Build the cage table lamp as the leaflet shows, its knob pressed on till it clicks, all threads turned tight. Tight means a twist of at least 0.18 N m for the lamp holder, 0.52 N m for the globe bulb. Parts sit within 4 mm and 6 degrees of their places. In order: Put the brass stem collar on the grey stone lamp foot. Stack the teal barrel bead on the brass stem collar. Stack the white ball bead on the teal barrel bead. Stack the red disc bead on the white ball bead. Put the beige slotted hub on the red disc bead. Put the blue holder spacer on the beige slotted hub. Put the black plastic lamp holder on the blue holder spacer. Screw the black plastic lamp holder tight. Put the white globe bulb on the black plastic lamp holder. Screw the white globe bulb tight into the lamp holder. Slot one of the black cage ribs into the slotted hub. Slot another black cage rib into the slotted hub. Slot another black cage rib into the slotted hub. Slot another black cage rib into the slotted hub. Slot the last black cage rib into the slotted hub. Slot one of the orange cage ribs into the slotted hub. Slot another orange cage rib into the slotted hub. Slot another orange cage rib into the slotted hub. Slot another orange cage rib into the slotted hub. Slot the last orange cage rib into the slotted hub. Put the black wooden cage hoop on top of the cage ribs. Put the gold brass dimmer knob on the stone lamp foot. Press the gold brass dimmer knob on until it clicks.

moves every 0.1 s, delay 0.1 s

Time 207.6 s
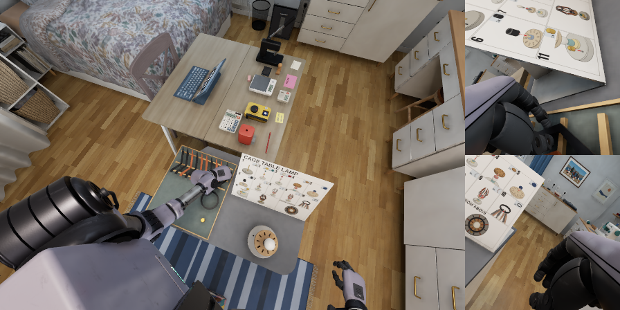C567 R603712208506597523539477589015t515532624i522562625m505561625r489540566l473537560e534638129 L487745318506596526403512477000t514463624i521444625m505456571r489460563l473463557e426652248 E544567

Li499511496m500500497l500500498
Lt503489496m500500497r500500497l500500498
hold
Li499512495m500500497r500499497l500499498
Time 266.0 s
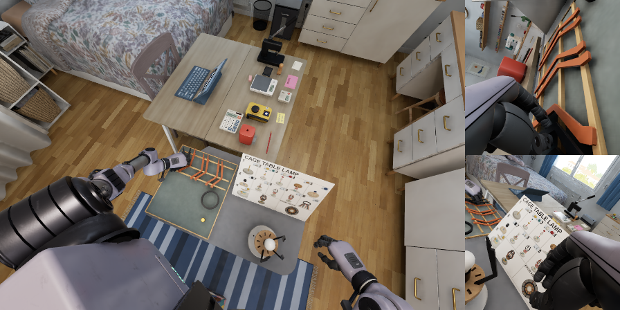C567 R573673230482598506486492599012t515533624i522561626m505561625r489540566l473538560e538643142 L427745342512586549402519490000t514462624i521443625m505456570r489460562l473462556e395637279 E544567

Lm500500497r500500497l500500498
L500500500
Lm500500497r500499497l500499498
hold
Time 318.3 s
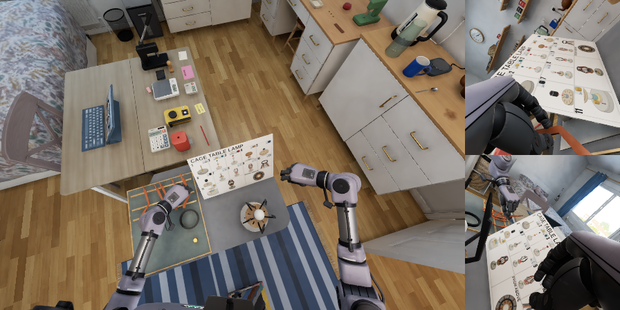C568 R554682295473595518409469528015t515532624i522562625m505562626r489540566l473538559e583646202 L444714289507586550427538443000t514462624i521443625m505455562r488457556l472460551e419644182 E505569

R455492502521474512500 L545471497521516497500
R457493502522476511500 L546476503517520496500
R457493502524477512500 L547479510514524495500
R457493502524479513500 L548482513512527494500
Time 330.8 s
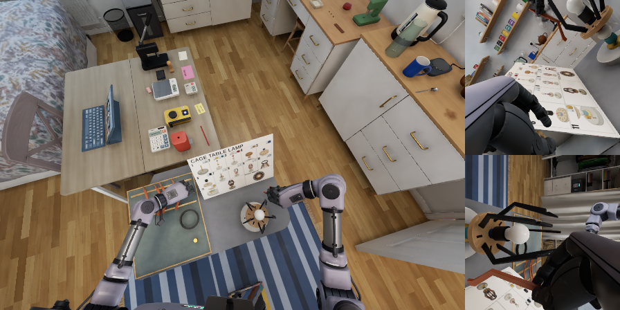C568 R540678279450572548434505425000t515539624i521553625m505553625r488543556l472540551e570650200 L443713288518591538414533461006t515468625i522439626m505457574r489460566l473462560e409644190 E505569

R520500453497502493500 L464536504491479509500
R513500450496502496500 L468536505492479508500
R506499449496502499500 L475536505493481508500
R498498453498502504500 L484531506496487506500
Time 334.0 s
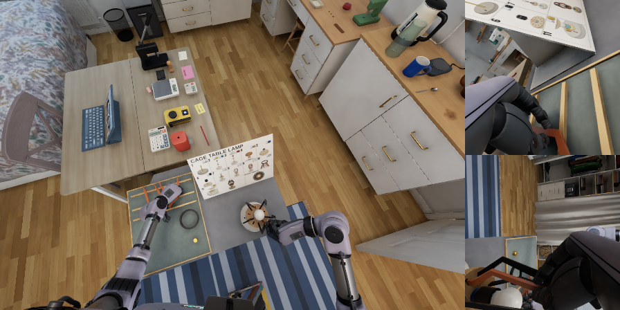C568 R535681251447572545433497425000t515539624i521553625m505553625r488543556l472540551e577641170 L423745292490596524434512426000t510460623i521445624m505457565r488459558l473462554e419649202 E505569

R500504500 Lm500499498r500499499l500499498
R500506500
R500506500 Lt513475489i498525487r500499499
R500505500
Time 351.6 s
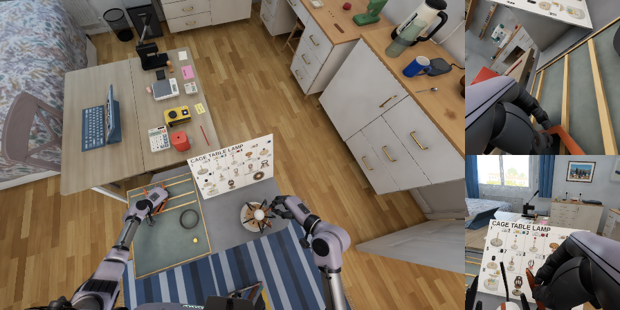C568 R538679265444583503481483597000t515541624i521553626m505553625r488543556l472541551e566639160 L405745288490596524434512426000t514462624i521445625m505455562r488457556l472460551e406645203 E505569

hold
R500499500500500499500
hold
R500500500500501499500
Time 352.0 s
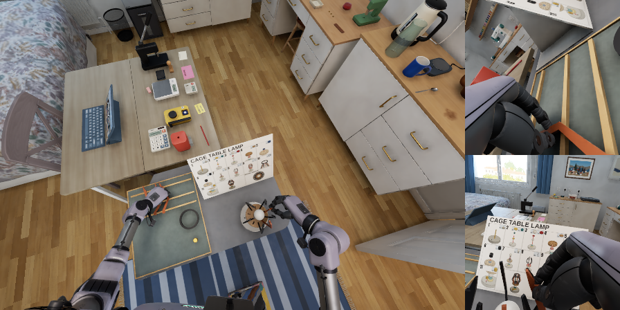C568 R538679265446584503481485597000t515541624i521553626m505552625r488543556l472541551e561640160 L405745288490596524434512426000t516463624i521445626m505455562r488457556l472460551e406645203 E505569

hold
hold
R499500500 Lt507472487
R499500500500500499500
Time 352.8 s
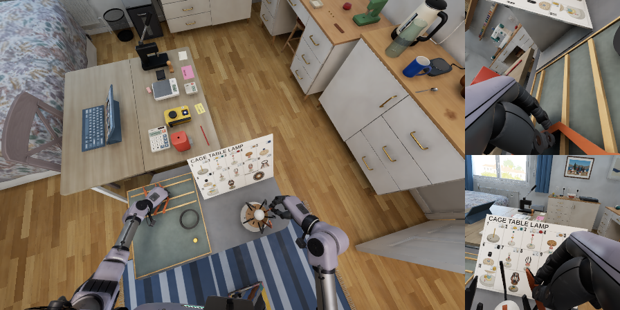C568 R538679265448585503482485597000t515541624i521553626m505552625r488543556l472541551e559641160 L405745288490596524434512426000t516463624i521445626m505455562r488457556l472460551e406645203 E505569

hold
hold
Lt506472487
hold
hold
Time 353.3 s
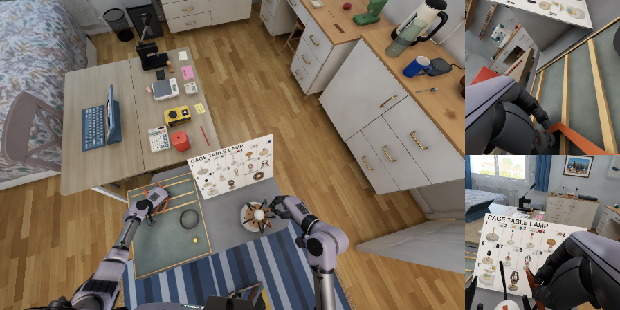C568 R538679265448585503483486598000t515541624i521553626m505552625r488543556l472541551e557641160 L405745288490596524434512426000t516463624i521445626m505455562r488457556l472460551e406645203 E505569

R500499499501501499500
R501499499502502499500
R500500499502502500500t506524489i498479489m500491494
R501500500502502500500
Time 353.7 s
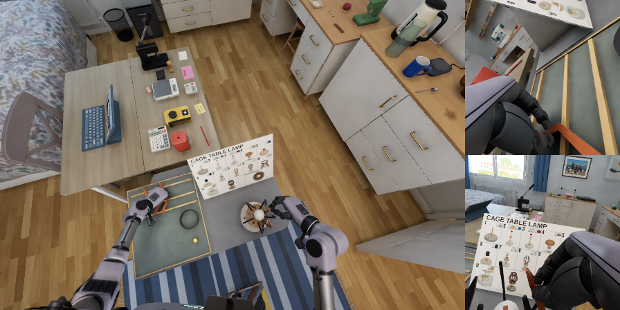C568 R538679265449586505484485598000t515541624i521553626m505552625r488543556l472541551e556641159 L405745288490596524434512426000t515462624i521445625m505455562r488457556l472460551e406645203 E505569

R500500500501502500500
R500500499
R500500499501501500500
hold
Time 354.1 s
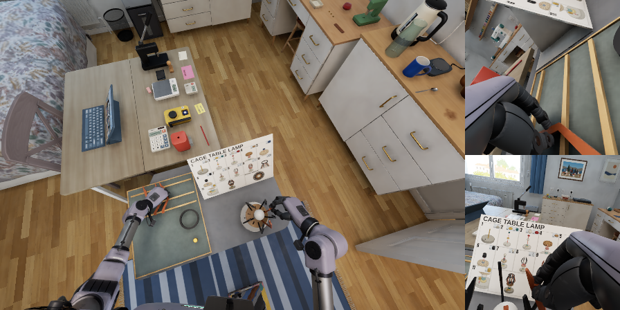C568 R538679265449586507486483598000t515541624i521554626m505552625r488543556l472541551e555640158 L405745288490596524434512426000t515462624i521445625m505455562r488457556l472460551e406645203 E505569

R500500500
R500500501500501500500
R500500500
hold
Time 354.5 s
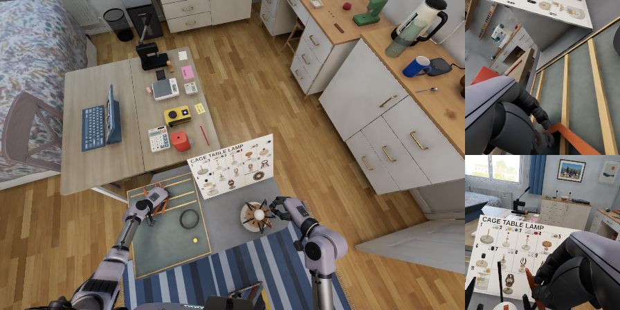C568 R538679265449586509488482598000t515541624i521554626m505552625r488543556l472541551e554640157 L405745288490596524434512426000t515462624i521445625m505455562r488457556l472460551e406645203 E505569

R500500500501500500500
hold
R500500500501501500500
hold
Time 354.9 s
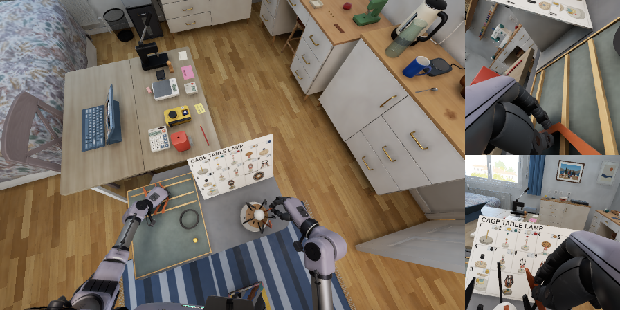C568 R538679265449586510488482598000t515541624i521554626m505552625r488543556l472541551e554639157 L405745288490596524434512426000t515462624i521445625m505455562r488457556l472460551e406645203 E505569

hold
R501500500
R501500500500501500500
hold
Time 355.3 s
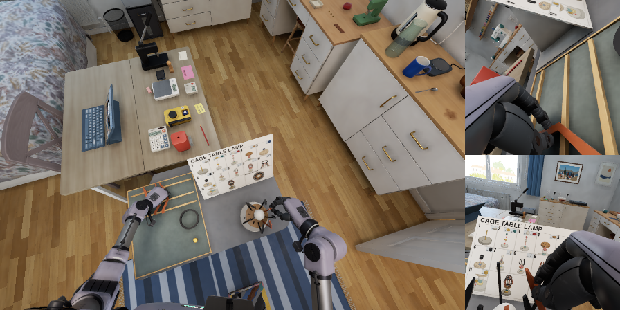C568 R538679265449586511489481598000t515541624i521554626m505552625r488543556l472541551e554639157 L405745288490596524434512426000t515462624i521445625m505455562r488457556l472460551e406645203 E505569

R500500499501501500500
hold
hold
hold
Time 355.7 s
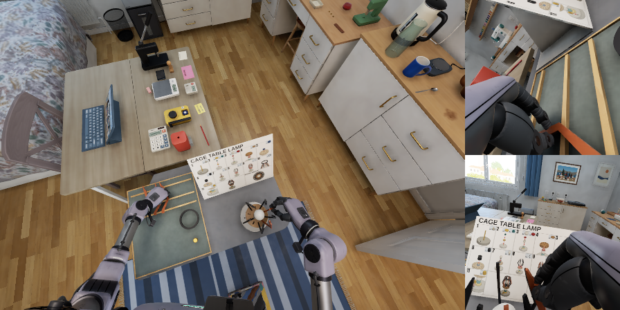C568 R539679265450585512490480598000t515541624i521554626m505552625r488543556l472541551e553639156 L405745288490596524434512426000t515462624i521445625m505455562r488457556l472460551e406645203 E505569

hold
R499500500
R498501500
R498502500
R499504500
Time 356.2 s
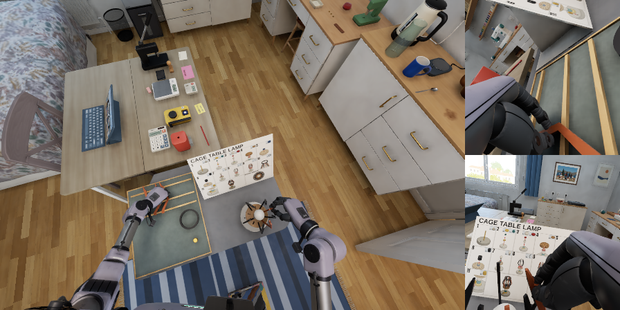C568 R538679265450585512490480598000t515541624i521554626m505552625r488543556l472541551e552639156 L405745288490596524434512426000t515462624i521445625m505455562r488457556l472460551e406645203 E505569

R500504500
R500503500
R500504500
R500505501
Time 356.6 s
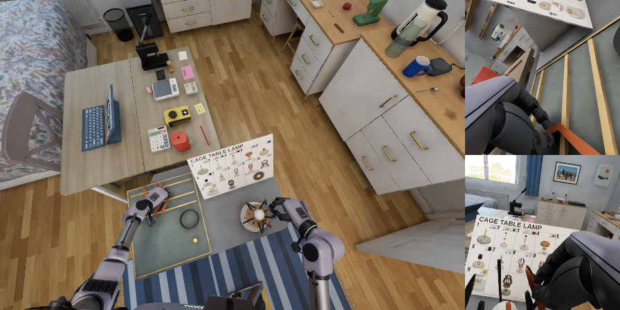C568 R538680265450585512490480598000t515541624i521554626m505552625r488543556l472541551e552639156 L405745288490596524434512426000t515462624i521445625m505455562r488457556l472460551e406645203 E505569

R500506500
R500506500t505523490i498478489m500491495
R500505499
hold
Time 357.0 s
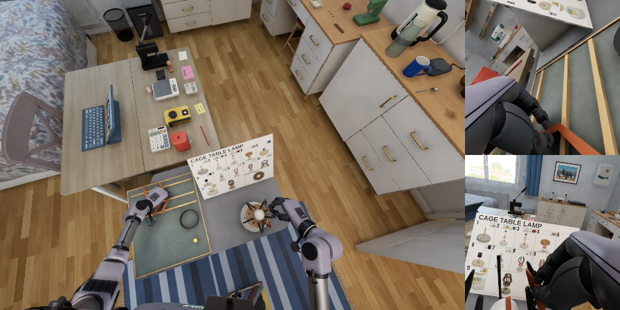C568 R538683265449585512490480598000t515541624i521554626m505553625r488543556l472541551e552639156 L405745288490596524434512426000t515462624i521445625m505455562r488457556l472460551e406645203 E505569

hold
Rt505521491i498480491m500492496 L500490500
Rt502510496i499491496m500496498 L500480500
R500500500t500499500i500500499m500501500 L502473499499500498500
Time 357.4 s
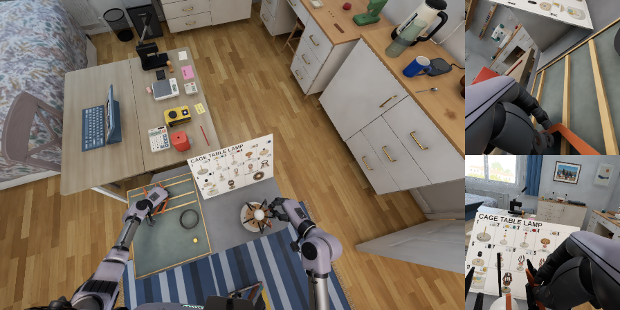C568 R538683265450585512490480598000t515541624i521554626m505553625r488543556l472541551e552639156 L406744288490596524434512426000t515462624i521445625m505455562r488457556l472460551e405644201 E505569

Ri500501500 L506469499498501496500
Rt500499500m500501500 L514464498496502490500
Ri500500499m500502500 L523462496494503484500
Rt500498500i500501499m500503500 L530462494493504481500
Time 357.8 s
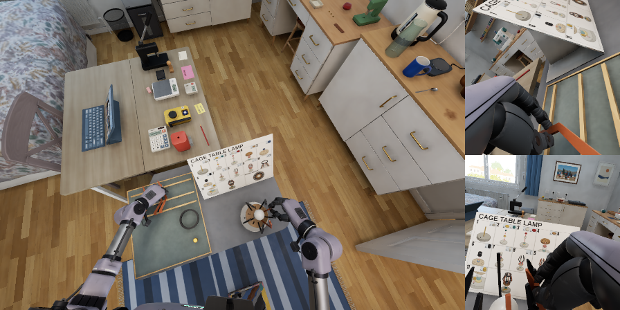C568 R538683265449585512490480598001t515539624i521556626m505553625r488543556l472541551e552639156 L409730287498598521434514426000t515462624i521445625m505455562r488457556l472460551e400640194 E505569

Rt500494500i501506499m500506500r500499502l500499501 L535465494493505481500
R504498502t501493500i501506500r500499505l500499504 L538468494493506481500
R508495505t500496500i500504500r500497507l500499504 L541470494492506481500
R512489506t500499500i500501500r500498507l500499505 L542472494493506482500
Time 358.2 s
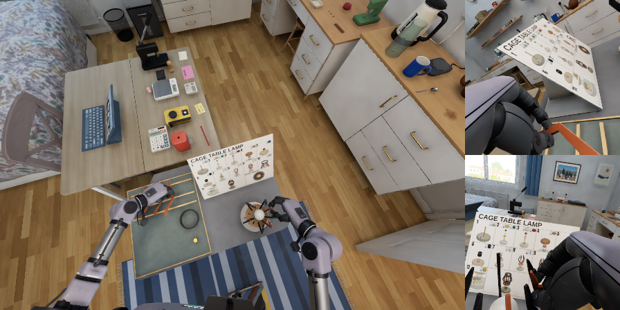C568 R538683265449585512490480598011t515534624i522561625m505559625r488542558l472540552e553639156 L424715284525596510434524429000t515462624i521445625m505455562r488457556l472460551e393636192 E505569

R514483507t500499500m500502500r500499505l500499504 L544472494493506482500
R515477509499498500500r500500503l500499503 L544473494494507482500t506472487i498527485
R512476513499494501500t500499500l500499502 L544475495494507482500
R501481521497484506500r500500501 L546475497495508481500
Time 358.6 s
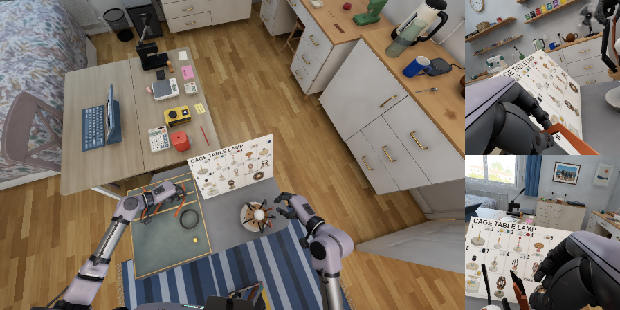C568 R544676268449586511489481598014t515532624i522561625m505561625r489540565l473538558e565639158 L443703281548588498435533431000t514462624i521445625m505455562r488457556l472460551e395637193 E505569

R488491528494475511500 L547477498496508482500
R478498533492471515500l500500501 L547477500496509482500
R473502533492471517500 L546478500497509482500
R470505533491472519500 L545479501498510482500
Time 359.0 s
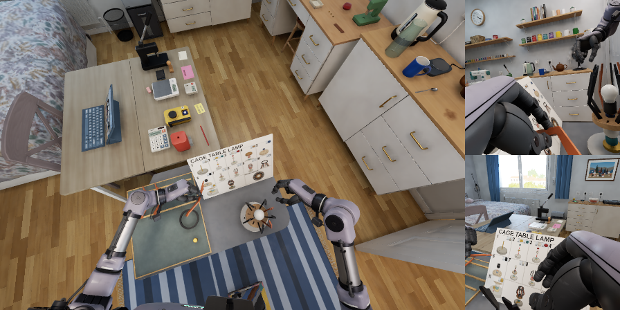C568 R540672278438578487461485591015t515532624i522561625m505561625r489540566l473538559e579645182 L464692279568572485438545436000t512462624i521445625m505455562r488457556l472460551e405644197 E505569

R468507533490473521500 L548479501498510482500t510473487
R469506532490476520500 L549479503499510482500
R472506526491479517500 L548480501499510482500
R477504520492483513500 L544482501500509484500
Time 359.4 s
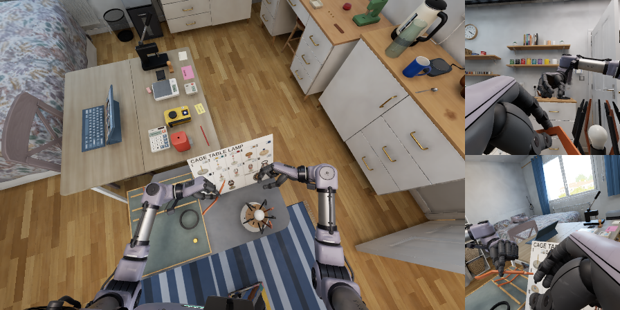C568 R527673290431554452434481573015t515532624i522562625m505561625r489540566l473538560e567650216 L484682278581552473442559443000t512462624i521445625m505455562r488457556l472460551e422650203 E505569

R484502514494489508500 L538484502500507486500
R491502507497494504500 L530488501500506489500
L520492501500504493500
L511496500500502496500
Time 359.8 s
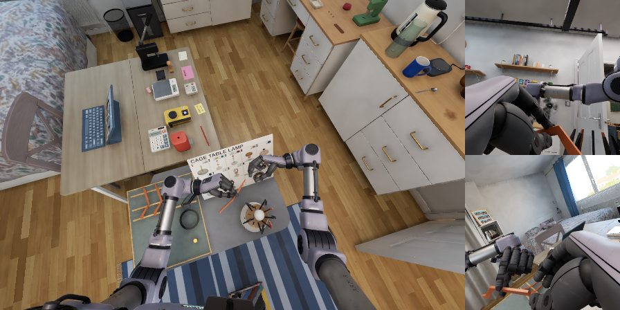C568 R520674296435539435425477562015t515532624i522562625m505561625r489540566l473538560e560645235 L501675278586535463450570449000t513462624i521445625m505455562r488457556l472460551e437652210 E505569

Lt511473488
R499500500
hold
hold
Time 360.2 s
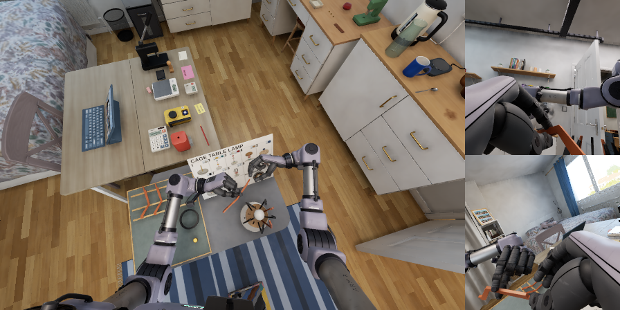C568 R520674296435539435425477562015t515532624i522561625m505561625r489540566l473538560e560645236 L504674278587532461451572450000t514462624i521445625m505455562r488457556l472460551e439652212 E505569

R498500498502501500500
R496500495504502500500
R495500492506503499500
R494500491508503499500
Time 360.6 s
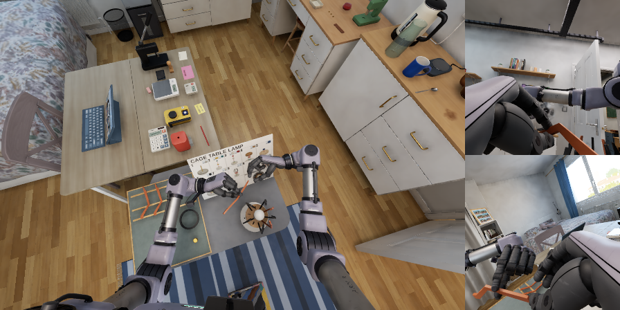C568 R519674295434541438426475562015t515532624i522561625m505561625r489540566l473538560e559646233 L503674278587532462451572450000t515463624i521445625m505455562r488457556l472460551e439652212 E505569

R494500492507503499500
R495500494505502499500
R497500496504501500500
R498500497503501500500
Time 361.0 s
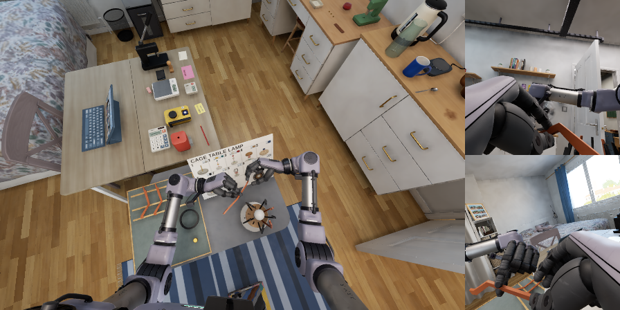C568 R517674292432549445428470562015t515532624i522561625m505561625r489540566l473538560e558649226 L503674278587532461451572450000t515463624i521445625m505455562r488457556l472460551e439652212 E505569

hold
hold
hold
R497503499498499501500
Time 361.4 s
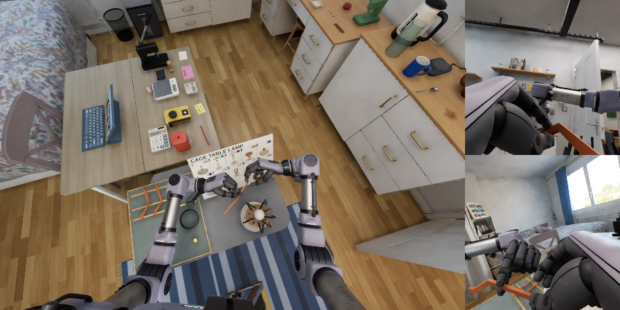C568 R516675291432550447428469562015t515532624i522561625m505561625r489540566l473538560e558649224 L503674278587532462451572450000t515463624i521445625m505455562r488457556l472460551e439652212 E505569

R494506496495498501500
R493508495493497502500
R493509495492497502500 Lt507472487
R494507496494498502500
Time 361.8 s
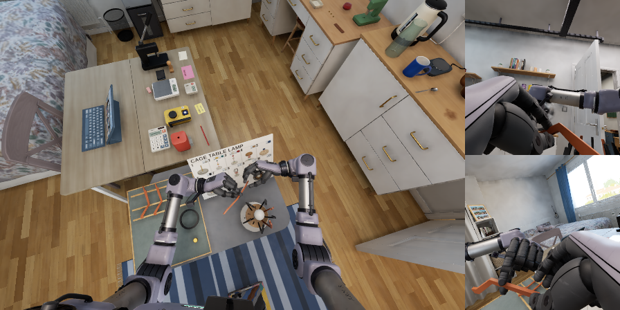C568 R514677290432545442427471562015t515532624i522561625m505561625r489540566l473538560e556649225 L503674278587532462451572450000t515463624i521445625m505455562r488457556l472460551e439652212 E505569

R495505497496498501500
R497503498
R498502500498499500500t500501500i500499500m500499500
Rt500504500i500496500m500496500
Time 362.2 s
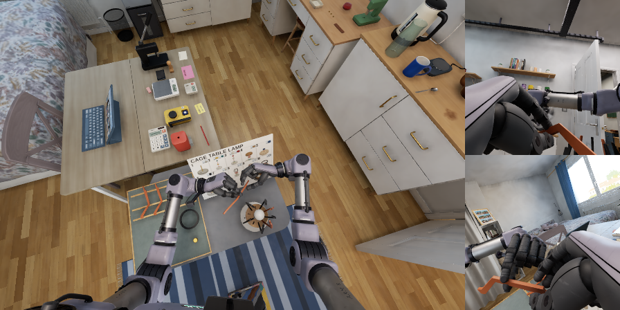C568 R512679288433540437426474562015t515532624i522561625m505561625r489540566l473538560e554649227 L503674278587532462451572450000t515463624i521445625m505455562r488457556l472460551e439652212 E505569

hold
R501500500t500504500i500495500m500496500
Rt500503500i500495500m500496500
Rt500503500i500495500m500496500
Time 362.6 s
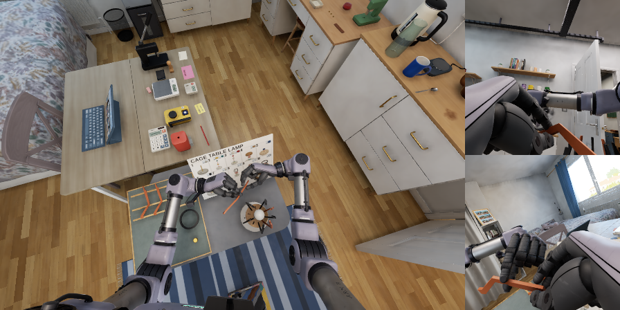C568 R512679288434539436426475562007t515535624i521558625m505558625r489540566l473538560e554648228 L503674278587532462451572450000t515463624i521445625m505455562r488457556l472460551e439652212 E505569

Rt500503500i500495500m500496500
Rt500499500i500499500m500495500
Rt501506498i500497499m500498499l500500499
Rt502517493i499492496m500495496r500500498l500500498
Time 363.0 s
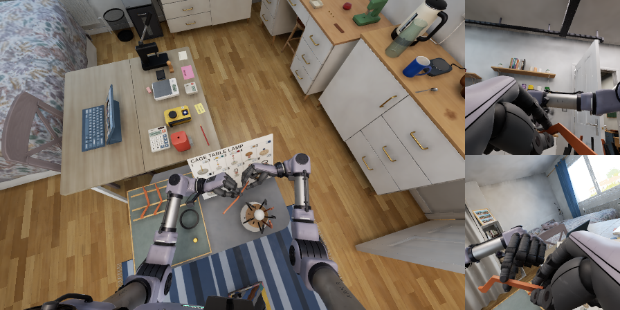C568 R512679288434539436426475562003t515536625i521554626m505554626r489540566l473538560e554648228 L503674278587532462451572450000t515463624i521445625m505455562r488457556l472460551e439652212 E505569

Rt503527488i499488494m500491494r500500497l500500497
Rt503527488i499487494m500489494
Ri499486494m500489494r500500497l500500498
R500500500r500500497l500500498
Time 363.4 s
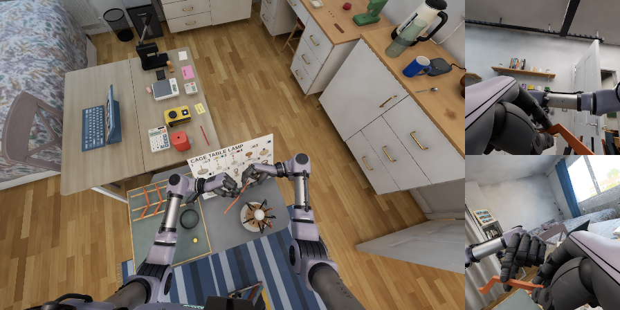C568 R512679288434539436426475562000t515539623i521553625m505553624r489540563l473538557e554648228 L504674278587532462451572450000t515463624i521445625m505455562r488457556l472460551e439652212 E505569

Rl500500498
Rr500500497l500500498
hold
Rr500501497l500501498
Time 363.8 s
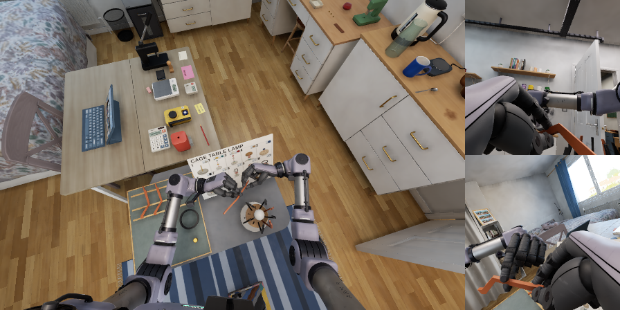C568 R512679288434539436426475562000t515539623i521553625m505553624r489540560l473538555e554648228 L504674278587532462451572450000t515463624i521445625m505455562r488457556l472460551e439652212 E505569

hold
Lt506478491i499521490
Rr500501499l500501498 Lt502492498i499507497
L499500500t500501500i500499500
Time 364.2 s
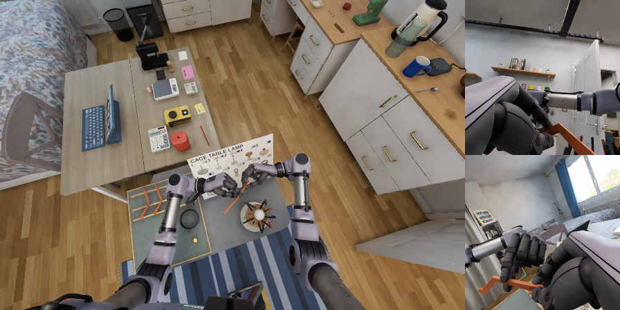C568 R512679288434539436426475562000t515539623i521553625m505553624r488541557l473539553e554648228 L504674278587532462451572450000t514463624i521445625m505455562r488457556l472460551e439652212 E505569

hold
Lt500501500
Li500500499
Lt501502500i500498500
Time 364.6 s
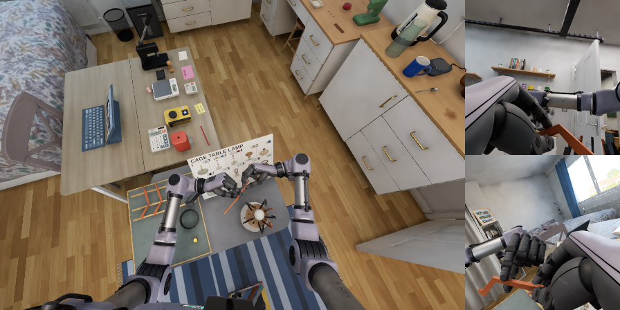C568 R512679288434539436426475562000t515539623i521553625m505553624r488542557l472540551e554648228 L503674278587532462451572450002t514465625i521443626m505455562r488457556l472460551e439652212 E505569

Lt501506500i501493500m500501503r500501503l500501502
Lt501506499m500502507r500502506l500501504
Lt500504500i500496500m500502507r500503507l500501504
Lt500501500m500501507r500501506l500501505
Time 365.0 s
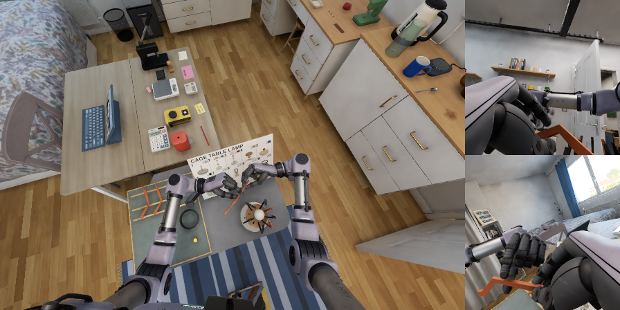C568 R512679288434539436426475562000t515539623i521553625m505553624r488542557l472540551e554648228 L503674278587532462451572450009t515470624i522437626m505457567r488459560l472461553e439652212 E505569

Lm500500505r500500504l500501504
Lt500499500r500500503l500501504
Lm500499502
L501500500
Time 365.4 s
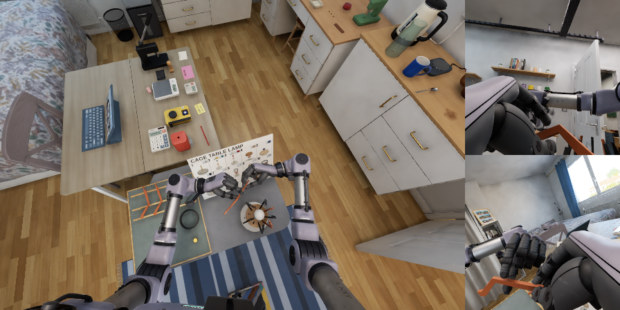C568 R512679288434539436426475562000t515539623i521553625m505553624r488542557l472540551e554648228 L503674278587532462451572450009t515471624i522436626m505457573r489460565l473462559e439652212 E505569

Lm500500501
L499499501
L491497504
L483494507500500501500t500498500i500502500
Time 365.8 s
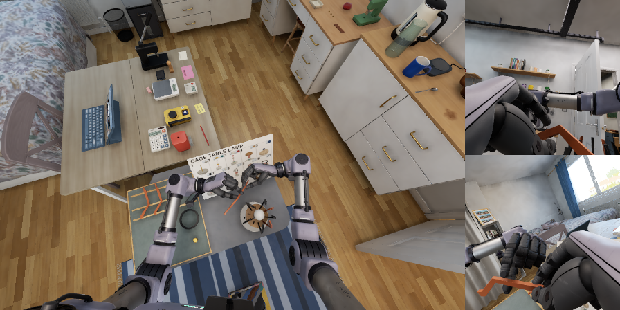C568 R512679288434539436426475562000t515539623i521553625m505553624r488542557l472540551e554648228 L503674278587532462451572450009t515470624i522436626m505457574r489460566l473462559e439652212 E505569

R499500500 L474494509500499503500t501496499i500504499
L467496510500497505500t501487496i499512496m500500498r500500498l500500499
Rt504524489i499485493r500501499l500501500 L459502508501494510500t500499500i500501500m500500499r500500501l500501500
L454509505502492515500t500492498i499507498m500500498r500500499l500500499
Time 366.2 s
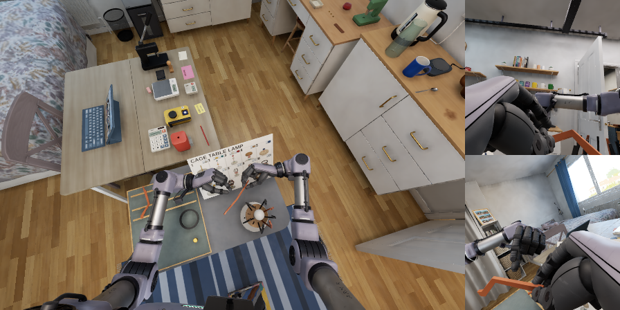C568 R512679288434539436426475562000t515539623i521553625m505553624r488542557l472540551e554649228 L491672283586537464449569449000t516463622i521444623m505457573r489460565l473462559e429652213 E505569

L452515502502491517500t501487496i499512495m500500497r500500497l500500497
L454518501502490517500t500505501i501496501m500500501r500500501l500500501
L454521499503490517500i501491503r500500502
L455523498503491517500
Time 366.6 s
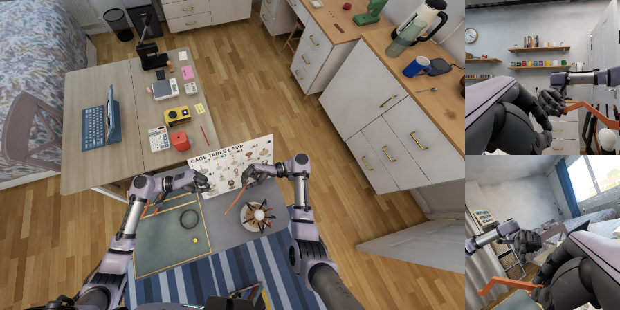C568 R512679288434539436426475562000t515539623i521553625m505553624r488543556l472540551e554649228 L470679284577559477440556443000t515461622i521445623m505457572r489460565l473462558e409647207 E505569

L457525498503492516500
L458525498504492516500
L458526497504492517500
L458527496504492517500
